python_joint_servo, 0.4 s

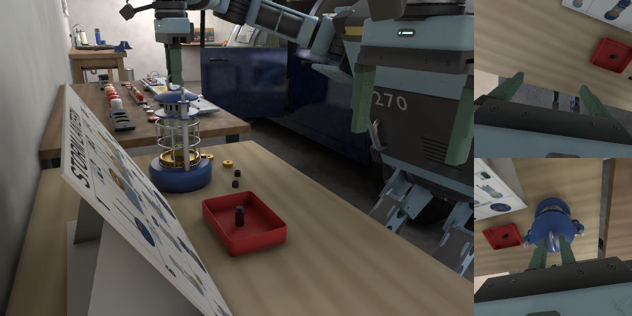R joints 143 39 -101 82 -72 97 46, 569 -256 247, 0 0 -100, -6 -100 0, 24. L joints 130 49 -78 107 -78 107 -119, 476 242 238, 0 0 -100, 0 -100 0, 110. Torso joints 373. Base. Camera 808 465 349, -45 -82 -36, -88 48 0
right.servo_j([2.504, 0.679, -1.766, 1.432, -1.262, 1.693, 0.799])
right.gripper.move(0.024)
left.servo_j([2.260, 0.851, -1.358, 1.866, -1.353, 1.860, -2.082])
left.gripper.move(0.110)
torso.move(0.373)
base.move(0.000, 0.000, 0.000)

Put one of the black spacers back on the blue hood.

right.servo_j([2.580, 0.655, -1.749, 1.445, -1.200, 1.751, 0.782])
right.gripper.move(0.029)
left.servo_j([2.261, 0.851, -1.357, 1.866, -1.353, 1.861, -2.082])
